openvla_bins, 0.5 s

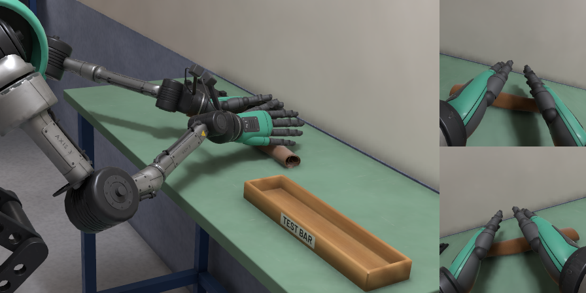R 78 -40 1585, 1 18 98, 98 -18 2, 29, tips 56 104 74, 27 143 97, 4 153 102, -18 145 98, -40 123 85. L 92 -34 1573, 68 69 -25, -66 42 -62, 30, tips 55 -104 75, 27 -143 96, 4 -153 102, -18 -145 98, -42 -126 79. Base. Camera 1427, 5 -93 -36

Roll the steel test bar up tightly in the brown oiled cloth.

161 126 145 128 128 128 78 128 128 128 128 128 128 128 128 128 128 128 128 127 128 128 161 127 145 128 128 128 80 128 128 128 128 128 128 128 128 128 128 128 128 129 130 131 128 128 128
